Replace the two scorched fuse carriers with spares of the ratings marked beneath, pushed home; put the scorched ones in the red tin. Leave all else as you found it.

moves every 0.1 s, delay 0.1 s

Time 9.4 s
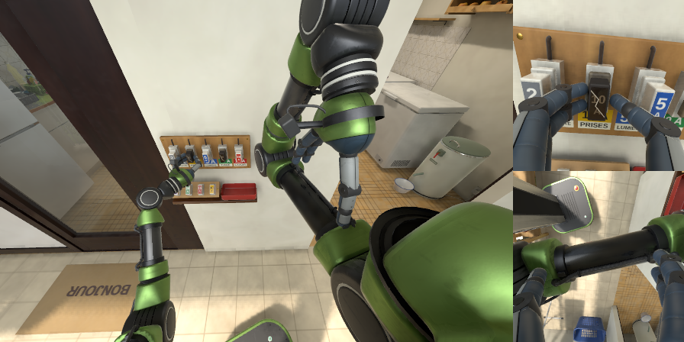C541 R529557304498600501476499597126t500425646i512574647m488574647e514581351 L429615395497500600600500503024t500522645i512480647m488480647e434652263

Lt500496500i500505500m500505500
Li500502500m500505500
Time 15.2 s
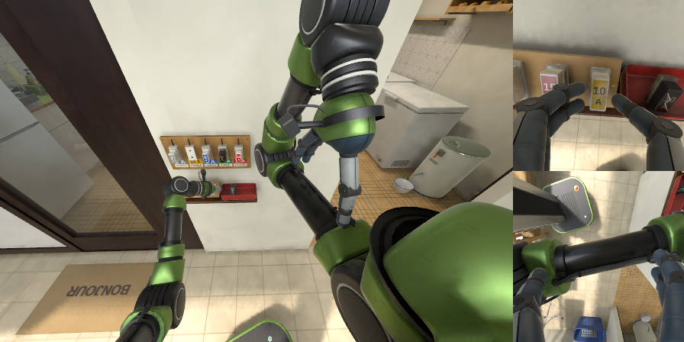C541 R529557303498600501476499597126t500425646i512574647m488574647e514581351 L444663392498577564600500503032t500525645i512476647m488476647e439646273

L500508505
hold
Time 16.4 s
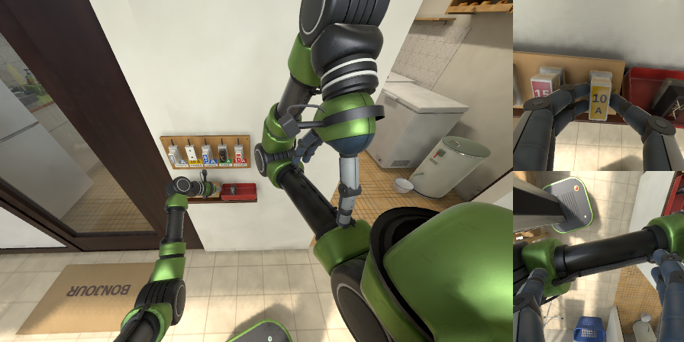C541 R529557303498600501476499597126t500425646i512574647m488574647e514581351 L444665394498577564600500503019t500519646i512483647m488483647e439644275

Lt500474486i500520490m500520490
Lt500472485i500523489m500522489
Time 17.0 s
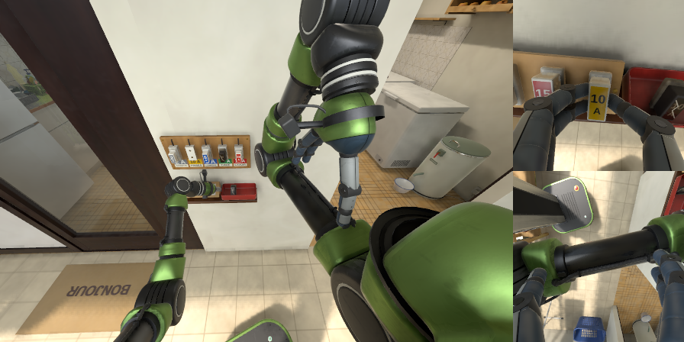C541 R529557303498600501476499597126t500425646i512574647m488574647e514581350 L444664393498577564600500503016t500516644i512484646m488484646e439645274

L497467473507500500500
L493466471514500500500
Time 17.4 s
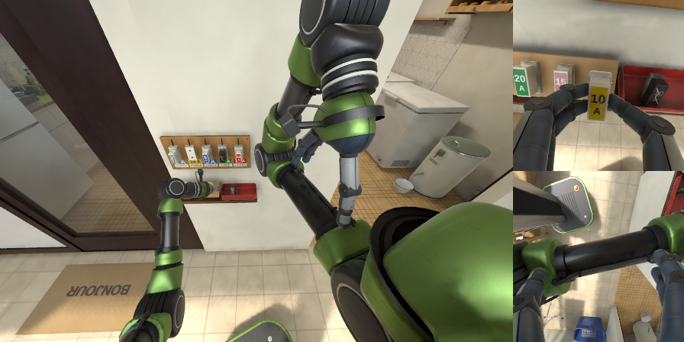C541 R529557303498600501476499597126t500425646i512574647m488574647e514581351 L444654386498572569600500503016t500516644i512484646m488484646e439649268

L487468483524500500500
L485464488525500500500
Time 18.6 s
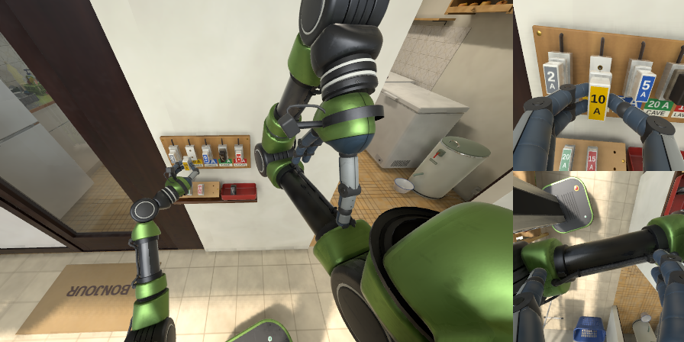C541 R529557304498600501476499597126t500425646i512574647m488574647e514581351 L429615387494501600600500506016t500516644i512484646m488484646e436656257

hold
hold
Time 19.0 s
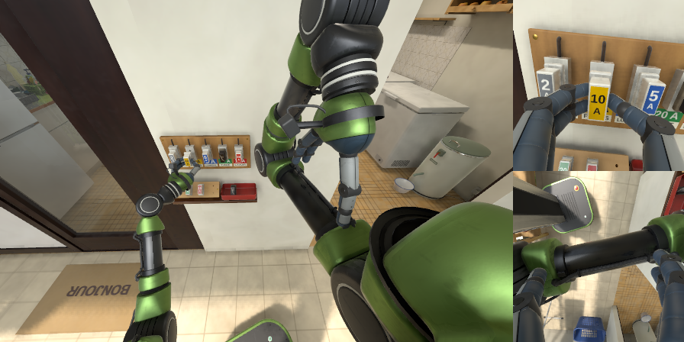C541 R529557304498600501476499597126t500425646i512574647m488574647e514581351 L429615389492500600600500508016t500516644i512484646m488484646e436655258

L500501503
L500502506
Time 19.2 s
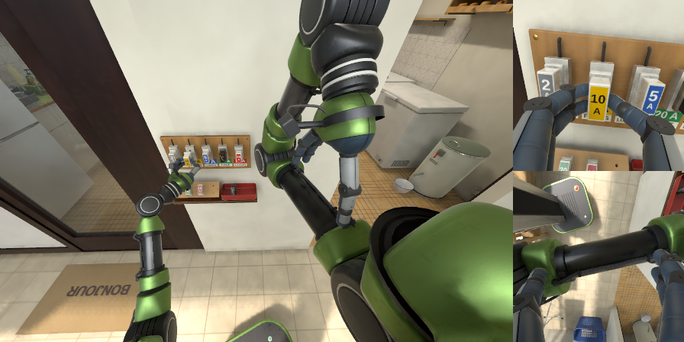C541 R529557304498600501476499597126t500425646i512574647m488574647e514581351 L429615389492500600600500508016t500516644i512484646m488484646e436655258

L500501509
L500501509t500475487i500524489m500524489
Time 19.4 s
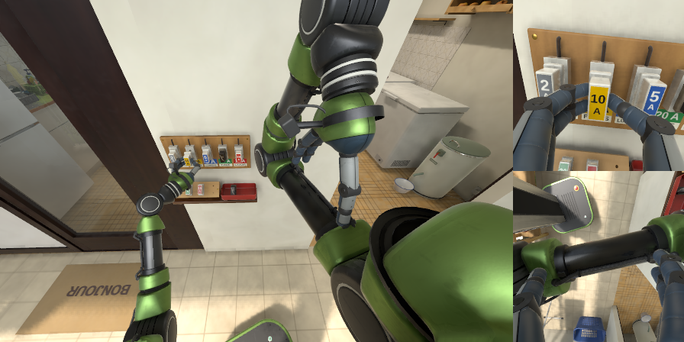C541 R529557304498600501476499597126t500425646i512574647m488574647e514581351 L429615391492500600600500508016t500516644i512484646m488484646e436654259

L500500510
L500500510
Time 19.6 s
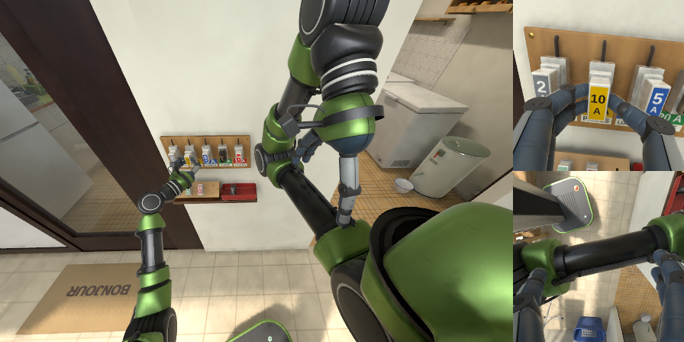C541 R529557304498600501476499597126t500425646i512574647m488574647e514581351 L429615392492500600600500508016t500516644i512484646m488484646e435654260

L500500510
L500501510
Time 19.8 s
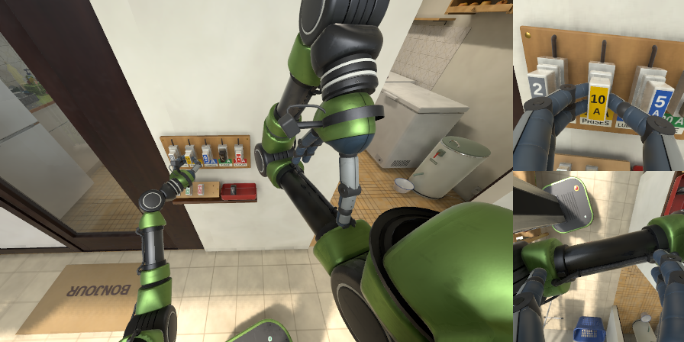C541 R529557304498600501476499597126t500425646i512574647m488574647e514581351 L429615394492500600600500508015t500516644i512484646m488484646e435653262

L500501509
L500500509
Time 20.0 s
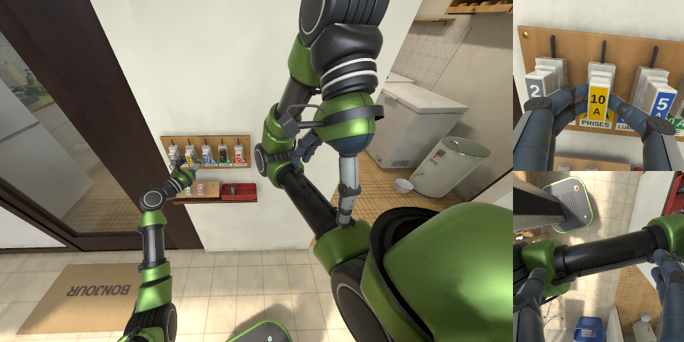C541 R529557304498600501476498597126t500425646i512574647m488574647e514581351 L429615395492500600600500508015t500516644i512484646m488484646e435653263

hold
hold
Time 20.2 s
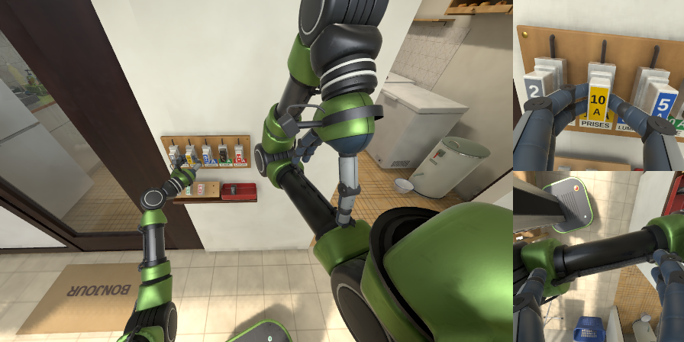C541 R529557304498600501476498597126t500425646i512574647m488574647e514581352 L429615396492500600600500508015t500516644i512484646m488484646e435652264

L500501501
L500500496
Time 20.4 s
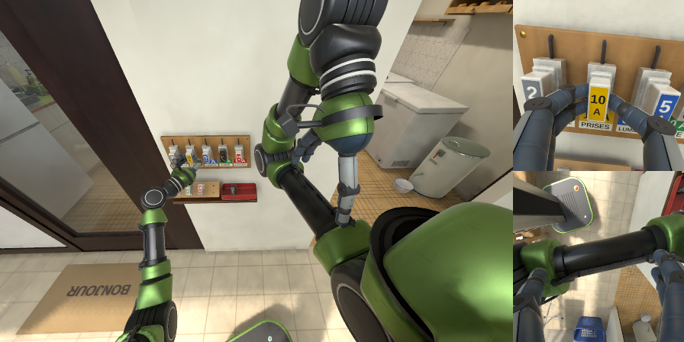C541 R529557304498600501476499597126t500425646i512574647m488574647e514581351 L429615396492500600600500508015t500516644i512484646m488484646e435652264

L500500496
hold
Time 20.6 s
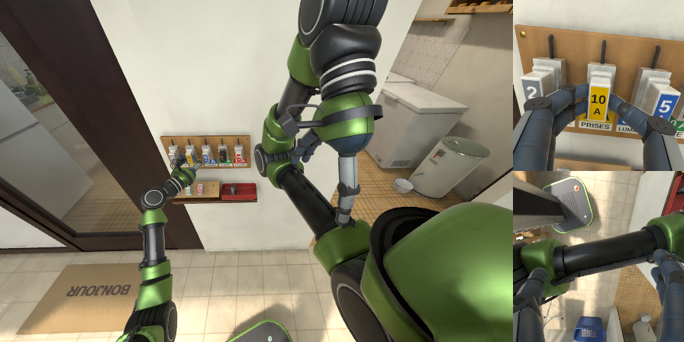C541 R529557304498600501476499597126t500425646i512574647m488574647e514581351 L429615396492500600600500508015t500517644i512484646m488484646e435652263

hold
hold
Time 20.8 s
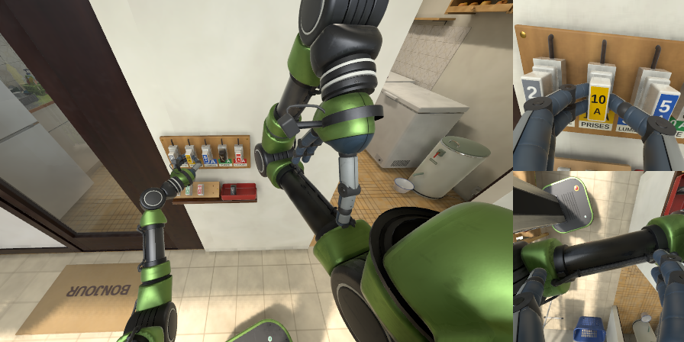C541 R529557304498600501476499597126t500425646i512574647m488574647e514581350 L429615395492500600600500508015t500517644i512484646m488484646e435653262

Lt500487495i500512495m500512495
Lt500500499i500501500m500501500
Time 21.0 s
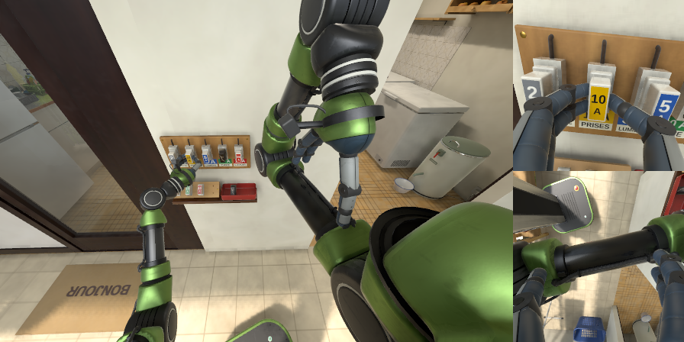C541 R529557303498600501476499597126t500425646i512574647m488574647e514581351 L429615395492500600600500508016t500517644i512484646m488484646e435653262

Lt500501500i500499500m500499500
Lt500502500i500497500m500497500
Lt500503500i500496500m500496500
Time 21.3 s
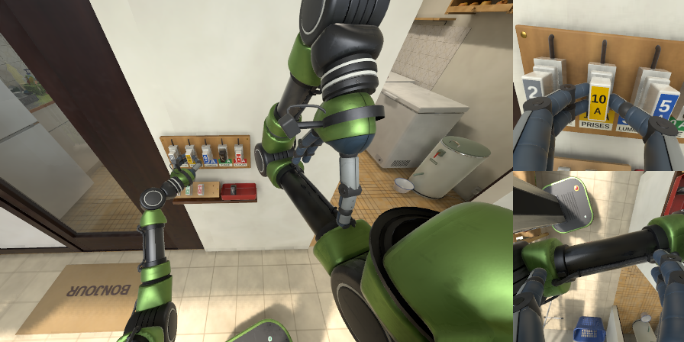C541 R529557303498600501476499597126t500425646i512574647m488574647e514581351 L429615395492500600600500508020t500519644i512482646m488482647e435653262

Lt500505500i500493500m500493500
Lt500506501
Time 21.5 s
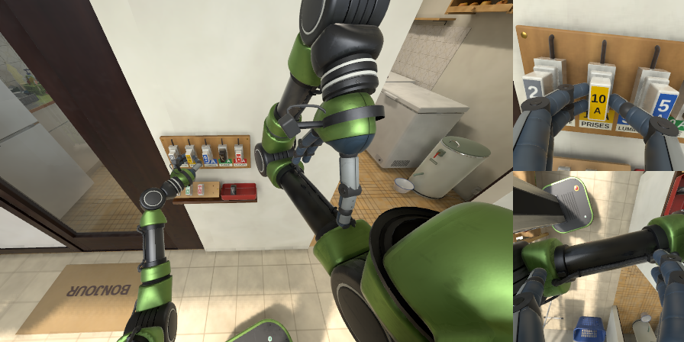C541 R529557303498600501476499597126t500425646i512574647m488574647e514581351 L429615395492500600600500508022t500520644i512481646m488481646e435653262

L500501499t500504501
hold
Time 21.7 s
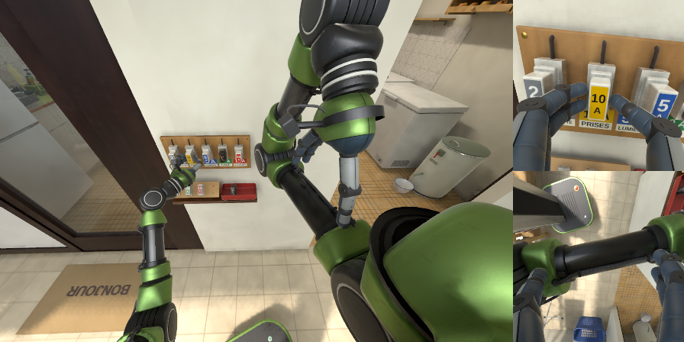C541 R529557304498600501476499597126t500425646i512574647m488574647e514581351 L429615395492500600600500508030t500524644i512477646m488477646e435653262

hold
L500500493t500501500
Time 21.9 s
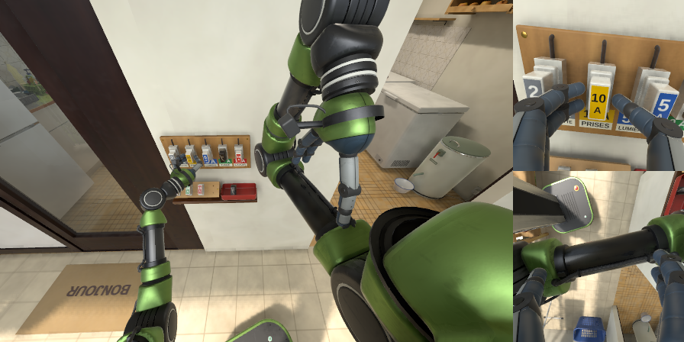C541 R529557304498600501476499597126t500425646i512574647m488574647e514581351 L429615395492500600600500508033t500525645i512475646m488475647e435653262

L500500483500502500500
L504500472500503500500
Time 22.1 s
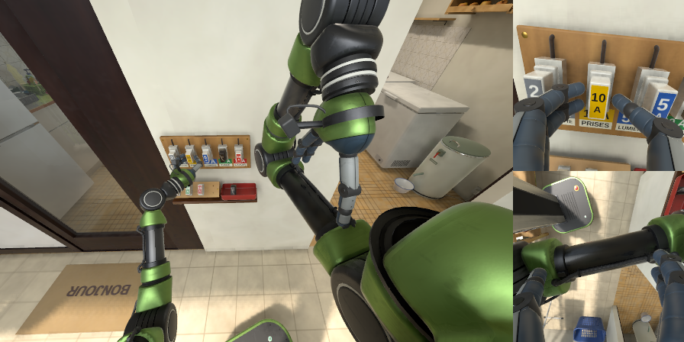C541 R529557304498600501476499597126t500425646i512574647m488574647e514581351 L429615394492500600600500508034t500526645i512475646m488475647e435653262

L510500466501504500500
L525499470501504500500
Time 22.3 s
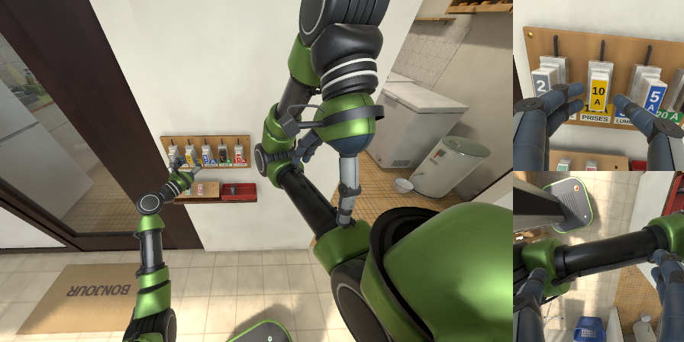C541 R529557304498600501476499597126t500425646i512574647m488574647e514581351 L431615388495500600600500505034t500526645i512475646m488475647e436655257

L543499482
L559500493
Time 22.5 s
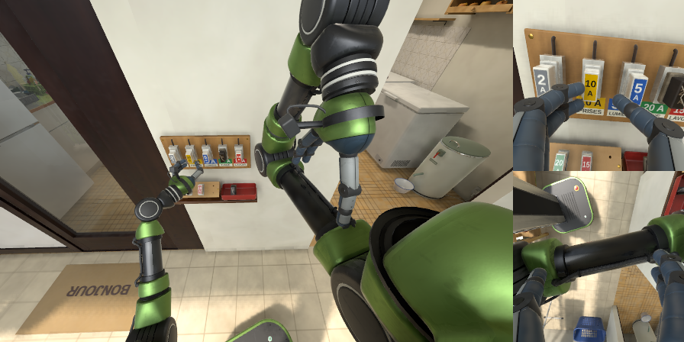C541 R529557304498600501476499597126t500425646i512574647m488574647e515581351 L437615384497500600600500503034t500526645i512475646m488475647e438657254

L567501499
L564501503
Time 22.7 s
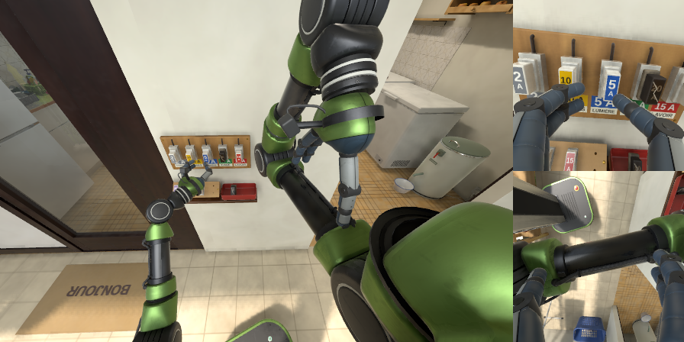C541 R529557304498600501476499597126t500425646i512574647m488574647e514581351 L445615384497500600600500503034t500526645i512475646m488475647e440658253

L557500509
L541500516
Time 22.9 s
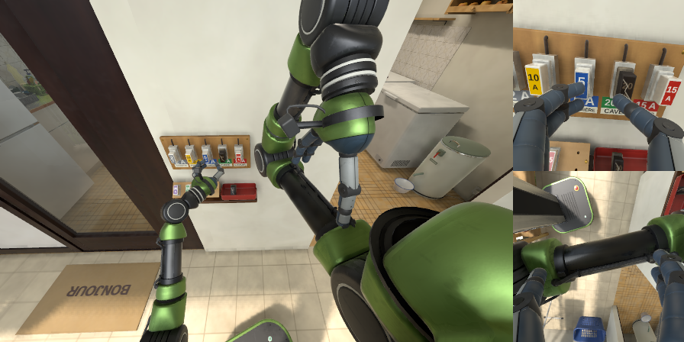C541 R529557304498600501476499597126t500425646i512574647m488574647e514581351 L458615385497500600600500503034t500526645i512475646m488475647e445658253

L523500522
L508500525
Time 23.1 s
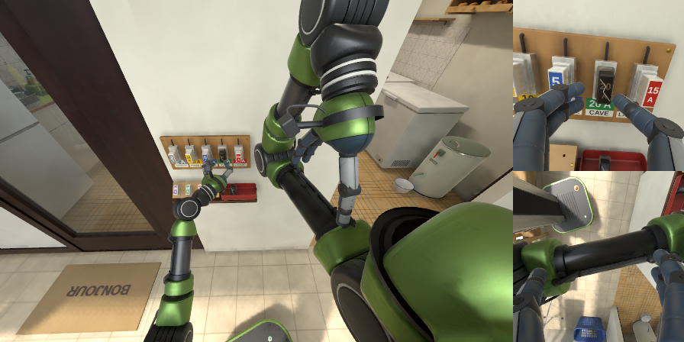C541 R529557304498600501476499597126t500425646i512574647m488574647e514581351 L463615389497500600600500503034t500526645i512475646m488475647e447657256

L501500524500500500500
L499500518
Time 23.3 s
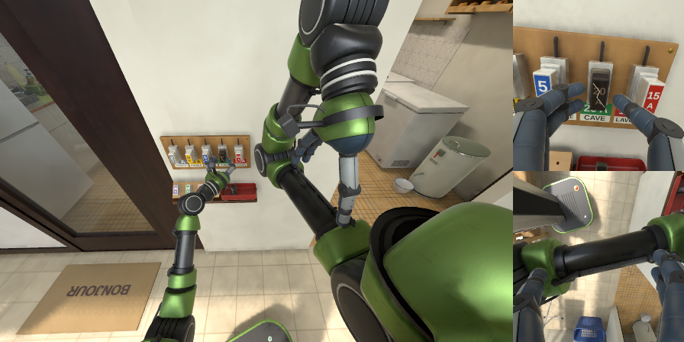C541 R529557304498600501476499597126t500425646i512574647m488574647e514581351 L464615392497500600600500503034t500526645i512475646m488475647e447656258

hold
hold
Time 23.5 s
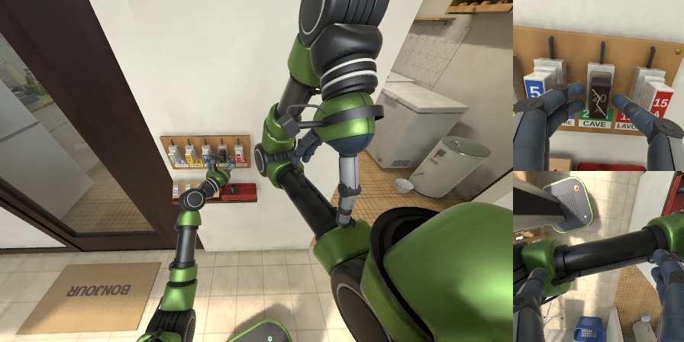C541 R529557304498600501476499597126t500425646i512574647m488574647e514581351 L464615396497500600600500503034t500526645i512475646m488475647e447654262

L500500499
hold
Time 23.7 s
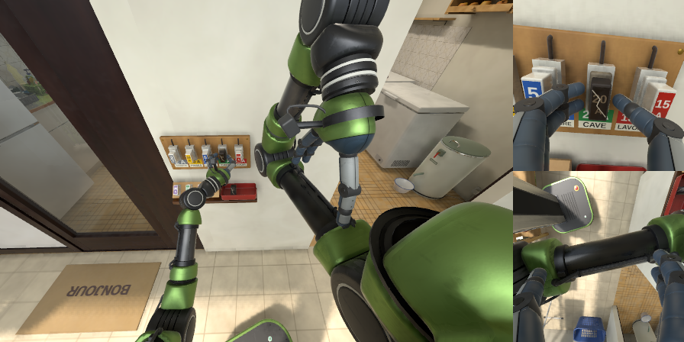C541 R529557304498600501476499597126t500425646i512574647m488574647e514581351 L464615396497500600600500503034t500526645i512475646m488475647e447654262

hold
Lt500496500i500505500m500505500
hold
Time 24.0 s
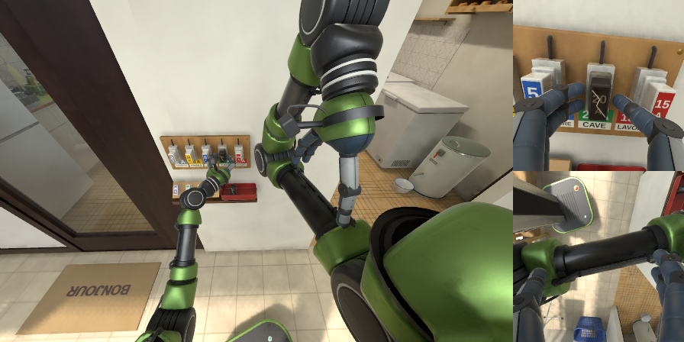C541 R529557304498600501476499597126t500425646i512574647m488574647e514581351 L464615396497500600600500503033t500526645i512476646m488476647e447654262

Lt500496500m500505500
Lt500496500i500505500m500505500
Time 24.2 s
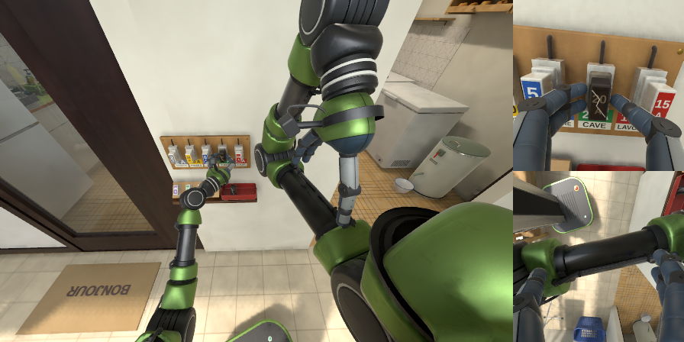C541 R529557304498600501476499597126t500425646i512574647m488574647e514581351 L464615396497500600600500503027t500523645i512479646m488479647e447654262

Lt500496500i500505500m500505500
Lt500496500i500505500m500505500
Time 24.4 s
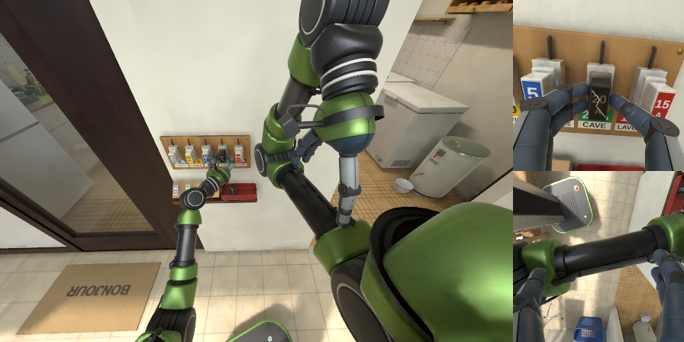C541 R529557304498600501476499597126t500425646i512574647m488574647e514581351 L464615396497500600600500503023t500521645i512481647m488481647e447654262

Lt500496500i500505500m500505500
Lt500496499i500504499m500504499
Lt500485493i500512495m500512495
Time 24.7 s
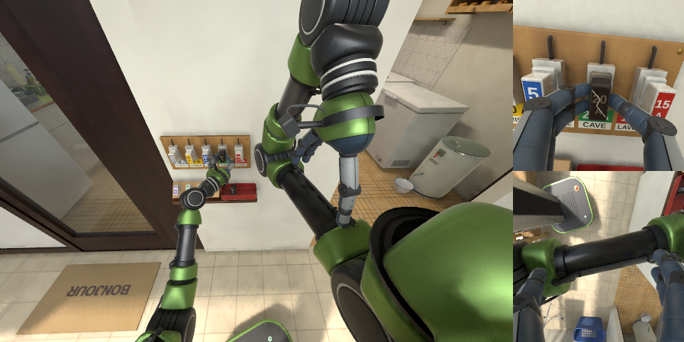C541 R529557304498600501476499597126t500425646i512574647m488574647e514581351 L464615396497500600600500503019t500519646i512483647m488483647e447654262

Lt500475487i500519491m500520491
L500500496t500473486i500521490m500522490
L500500491t500473486i500522490m500522490
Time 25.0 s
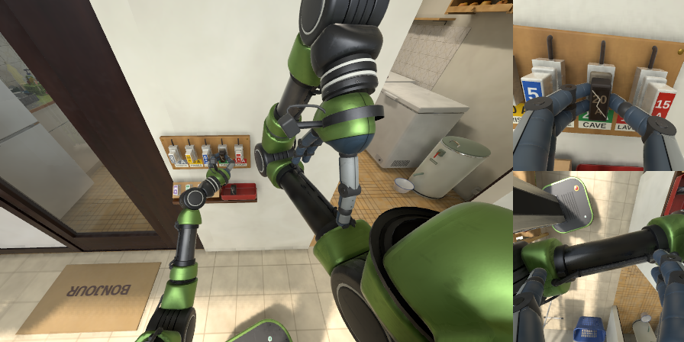C541 R529557304498600501476499597126t500425646i512574647m488574647e514581351 L464615396497500600600500503016t500517644i512484646m488484646e447654262

L500500482500501500500
L501500470t500474487
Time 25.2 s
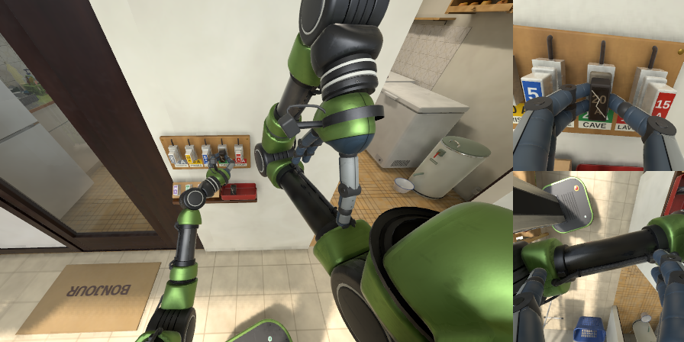C541 R529557303498600501476499597126t500425646i512574647m488574647e514581350 L464615395497500600600500503016t500517644i512484646m488484646e447654260

L503503459498501500500
L508510454494500500500
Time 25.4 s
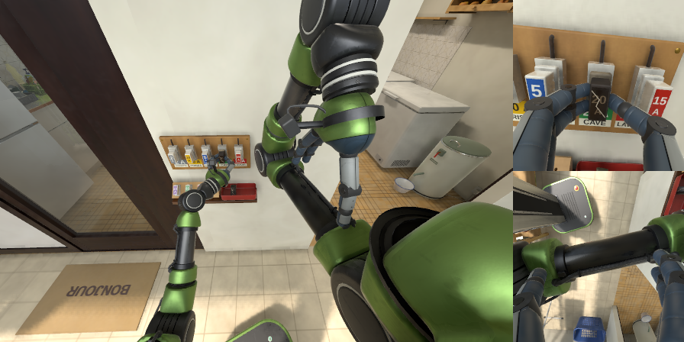C541 R529557303498600501476499597126t500425646i512574647m488574647e514580350 L464615390498500600600500502016t500517644i512484646m488484646e447657255

L513522465488500500500
L519533481483500500500
